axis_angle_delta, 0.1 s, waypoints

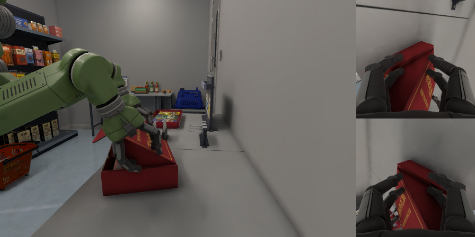R 584 -65 869, 43 24 -87, -80 -34 -49, 51, tips 18 -34 147, 18 34 147, -18 34 147, -18 -34 147. L 566 156 870, 47 -18 -86, 84 -20 50, 51, tips 18 34 147, 18 -34 147, -18 -34 147, -18 33 147. Base. Camera 609 -551 1083, 12 97 -23, 99 -13 1

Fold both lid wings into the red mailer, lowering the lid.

right position: 0.0 -0.1 0.0; rotation: 0.07 0.94 -0.34 0.6; gripper: 5.2; thumb: 0.0 0.0 0.0; index: 0.0 0.0 0.0; middle: 0.0 0.0 -0.1; ring: 0.0 0.0 0.0
left position: 0.0 1.2 0.3; rotation: -0.46 -0.25 0.85 0.2; gripper: 4.3; thumb: 0.0 -0.6 -0.1; index: 0.0 0.8 -0.1; middle: 0.0 0.9 -0.2; ring: 0.0 -0.8 -0.2
